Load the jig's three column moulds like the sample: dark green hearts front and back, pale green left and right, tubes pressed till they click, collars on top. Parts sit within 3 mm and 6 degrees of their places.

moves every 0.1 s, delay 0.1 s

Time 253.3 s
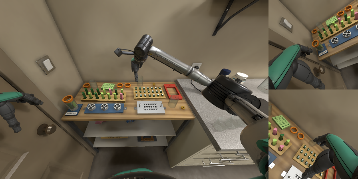C542 R505578370500600499484501599096t515488623i521606624m504606625r487607622l472604602e580555308 L401577300500600500517500401096t515512623i521394624m504394625r487393622l472396602e394587216 E491540

hold
B500499497
B500498489
B500495476
B500492464
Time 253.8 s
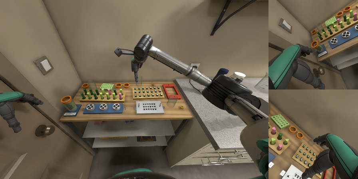C542 R505578370501600499484501599096t515488623i521606624m504606625r487607622l472604602e581555308 L401578300500600500517500401096t515512623i521394624m504394625r487393622l472396602e395587216 E491540

B500490453
B500488444
B500486435
B499484429
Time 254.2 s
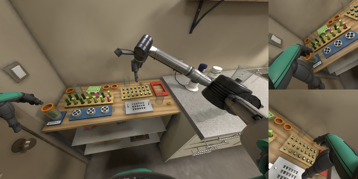C542 R505578370501600499484501599096t515488623i521606624m504606625r487607622l472604602e580555308 L401578300500600500517500401096t515512623i521394624m504394625r487393622l472396602e395587215 E491540

B499484424
B499483420
B499483418
B499482418
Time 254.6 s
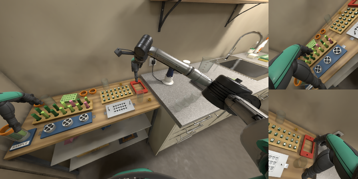C542 R505578370500600499484501599096t515488623i521606624m504606625r487607622l472604602e580555308 L401577300500600500517500401096t515512623i521394624m504394625r487393622l472396602e394587215 E491540

B500483421
B500484425
B499486431
B499487438
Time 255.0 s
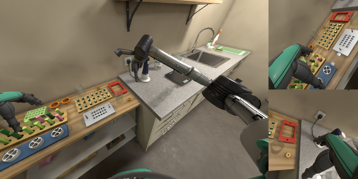C542 R504578370500600499484501599096t515488623i521606624m504606625r487607622l472604602e580555307 L400577300500600500517500401096t515512623i521394624m504394625r487393622l472396602e394587215 E491540

B500489447
B500491458
L499500500 B500493469
B500495481
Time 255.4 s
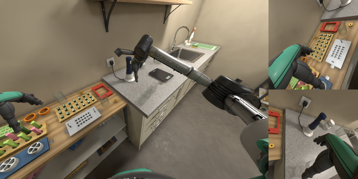C542 R504578370500600499484501599096t515488623i521606624m504606625r487607622l472604602e580555308 L400577300500600500517500401096t515512623i521394624m504394625r487393622l472396602e394587215 E491540

B500498492
R499499499
hold
hold
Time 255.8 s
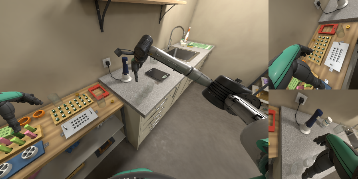C542 R504578370500600499484501599096t515488623i521606624m504606625r487607622l472604602e580555308 L401577300500600500517500401096t515512623i521394624m504394625r487393622l472396602e394587216 E491540

hold
hold
R501499500 L501498500
R500493499e505481501 L500493500e501494500
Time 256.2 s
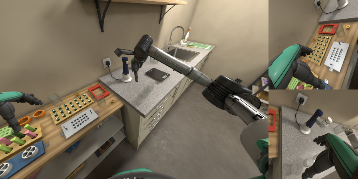C542 R504578370500600499484501599096t515488623i521606624m504606625r487607622l472604602e580555308 L400577300500600500517500401096t515512623i521394624m504394625r487393622l472396602e394587216 E491540

R499484499e508462500 L499485499e501486500
R500476500e508453500 L500478499e502479500
R501479500e505458499 L500478499e502478499
R501483500e504466499 L500483500e502482499
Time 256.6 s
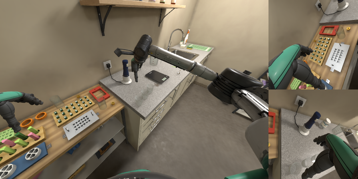C541 R504578371501600499484501599096t515488623i521606624m504606625r487607622l472604602e583546309 L400577301500600500517500401096t515512623i521394624m504394625r487393622l472396602e394588217 E491540

Re503478499 L500492501e502490499
R500500500
hold
hold
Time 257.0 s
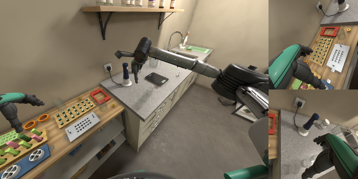C541 R504579372500600499485501599096t515488623i521606624m504606625r487607622l472604602e583544309 L400578301500600500517500401096t515512623i521394624m504394625r487393622l472396602e395588217 E491540

hold
hold
E512499
E537496
E571493
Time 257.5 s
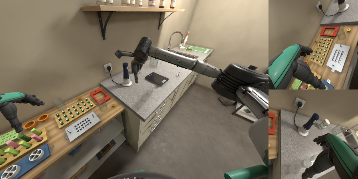C541 R507579372500600499486501599096t515488623i521606624m504606625r487607622l472604602e585544308 L402578303500600500515500401096t515512623i521394624m504394625r487393622l472396602e394588220 E492540

E605489
E630487
E643486
E642486
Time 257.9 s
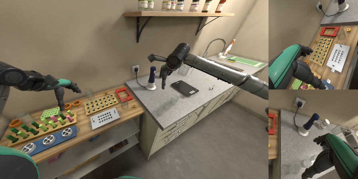C538 R565580357500600499529501596096t515488623i521606624m504606625r487607622l472604602e610545266 L441579338500600500472500404096t515512623i521394624m504394625r487393622l472396602e400589265 E517538

E628487
E601490
E565493
hold
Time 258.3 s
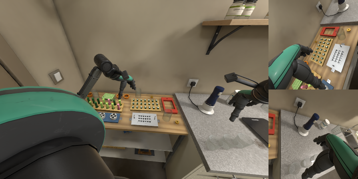C535 R620581309500600499572501569096t515488623i521606624m504606625r487607622l472604602e614546208 L503580354500600500428500430096t515512623i521394624m504394625r487393622l472396602e431590311 E546535

hold
hold
hold
hold
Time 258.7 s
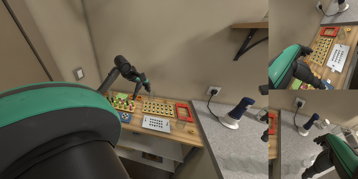C535 R626581299500600499577501563096t515488623i521606624m504606625r487607622l472604602e612546200 L513580354500600500423500436096t515512623i521394624m504394625r487393622l472396602e437590316 E551534

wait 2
Li499500500m500504500
Li498500500m500524497r500516501l500505502
Li496500500m501550480r500543492l502529507
Li495500500m502554456r502561465l506557491
Lm502533457r503546448l507557463
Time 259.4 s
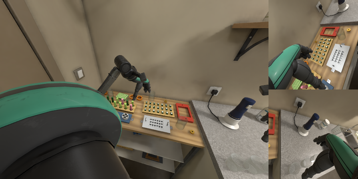C535 R626581299500600499577501563096t515488623i521606624m504606625r487607622l472604602e612546200 L513580354500600500423500436082t515512623i518395624m505435613r487427618l473416609e437590316 E551534

Lm501511475l504531455
Ll500507469
Lm500501495l500500490
L500500500t500499501i500502501r500500496l501500495
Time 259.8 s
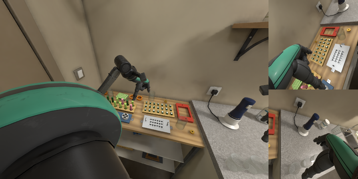C535 R626581299500600499578501563096t515488623i521606624m504606625r487607622l472604602e612546200 L513580354500600500423500436071t515512623i515396624m506456578r490460570l478461563e437590316 E551534

L496507508500498500500t500493501i500507501l501499497
L490516518500494500500t500488502i500512501
L484525529500491500500t500486501i500512500
L480531537500489500500i500511500
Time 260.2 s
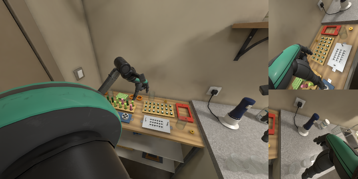C535 R626581299500600499577501563096t515488623i521606624m504606625r487607622l472604602e612546200 L510585359500600500427500432057t515504625i515407626m506457574r490460567l479461559e436592312 E551534

L478535540500488500500i500511500
L478536541501487500500t500496499i500510500
L478536541501487500500t500491500i500504500
L478536542501487500500t500489500i500503500
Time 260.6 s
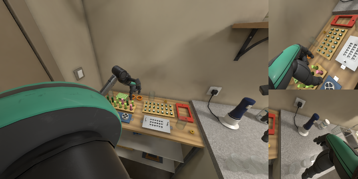C535 R626581299500600499577501563096t515488623i521606624m504606625r487607622l472604602e612546199 L501599375500600499439500420041t515495625i515420626m506457574r490460567l479461559e434595306 E551534

L478536542501487501500i500510499m500500499r500500499
L478535542501487501500t500502500i500501500m500499500
L478535540501487500500t500499500m500500501
L480535538501488500500t500498500m500500501
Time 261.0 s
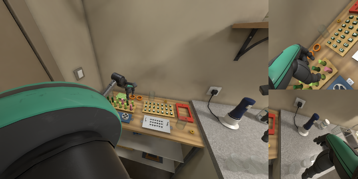C535 R626581299500600499577501563096t515488623i521606624m504606625r487607622l472604602e612546200 L492614392500600499455499411032t515488625i515424625m506456574r490460566l479461559e436596307 E551534

L485532529501490500500
L491526518501492500500
L496515508
L499505502
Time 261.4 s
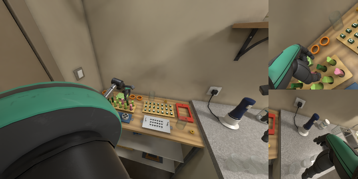C535 R626581299500600499578501563096t515488623i521606624m504606625r487607622l472604602e612546199 L486627403500600499467499406030t515485625i515422626m506456575r490460566l479461559e439597307 E551534

L500500500
hold
Lt500498500i500502500
L500504502501499500500t500494500i500505500
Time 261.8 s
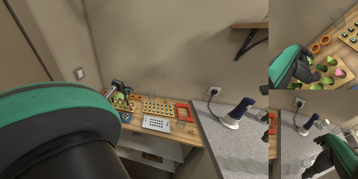C535 R626581299500600499578501563096t515488623i521606624m504606625r487607622l472604602e612546200 L486627403500600500467500406030t515484625i515422626m506456575r490460566l479461559e439598307 E551534

L500510504501498500500i500505500
L500515504t500495500i500506500
L500517502500499500500t500495500i500506500
L500515500i500506500
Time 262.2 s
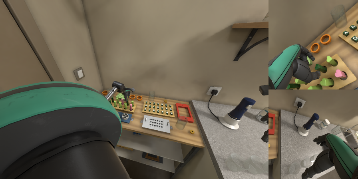C535 R626581299500600499577501563096t515488623i521606624m504606625r487607622l472604602e612546200 L486633404500600500469500405020t516478625i516429626m506456575r490460566l479461559e440598307 E551534

L500510499t499495500i499506500
L500505500t500495500i500506500
L500502500t500495500i500506500
Lt500495500i501507500
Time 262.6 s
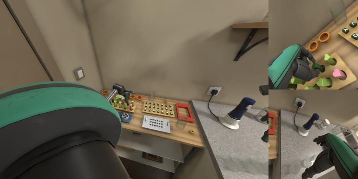C535 R626581299500600499577501563096t515488623i521606624m504606625r487607622l472604602e612546200 L486636404500600500469500405010t515472625i515436626m506456575r490460566l479461559e440599306 E551534

Lt500495500i501507500
Lt500494500i501507500
Lt500496498i500505498m500500499
L500499500t500493498i500507497m500500497r500499498l500500498
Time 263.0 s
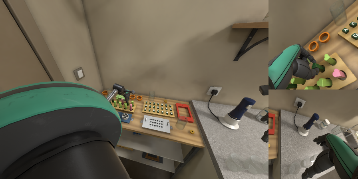C535 R626581299500600499577501563096t515488623i521606624m504606625r487607622l472604602e612546200 L486636404500600500469500405006t515470625i516440627m506456574r490460566l479461559e440599306 E551534

L500498500i501506497r500500497
L500492500t501493498m500500497r500500497l500500497
L500484500m500500497r500500497
L500471499t501494498m500500497r500500497l501499498
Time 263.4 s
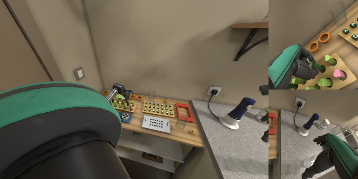C535 R626581299500600499578501563096t515488623i521606624m504606625r487607622l472604602e612546199 L486633404500600500469500405006t515469624i516441626m506456571r490460562l479461556e440599307 E551534

L500459498
L499456488500503500500m500500497r500499498l500499498
L499461475499507500500
L498475459499516501500
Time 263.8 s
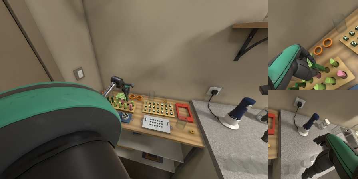C535 R626581299500600499577501563096t515488623i521606624m504606625r487607622l472604602e612546199 L486616399500600501465501406006t515469624i516441625m506456567r490459560l479459554e437596307 E551534

L497489448500527501500
L497506444499534500500
L497519448499535499500
L498527464499529499500
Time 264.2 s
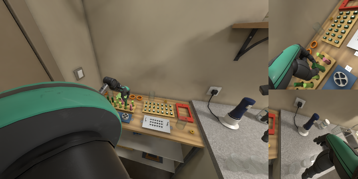C534 R626581299500600499577501563096t515488623i521606624m504606625r487607622l472604602e612546200 L485617378500600501429500429006t515469624i516441625m506456567r490459559l479459554e428597294 E551534

L499529483499522500500
L499521495499513500500
L500510499
hold
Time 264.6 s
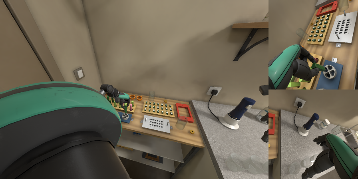C535 R626581299500600499577501563096t515488623i521606624m504606625r487607622l472604602e612546199 L485625374500600500416500446006t515469624i516441625m506456567r490459559l479459554e426597290 E551534

L500500499500500500500
hold
L499504500500497500500
L499509500501494500500
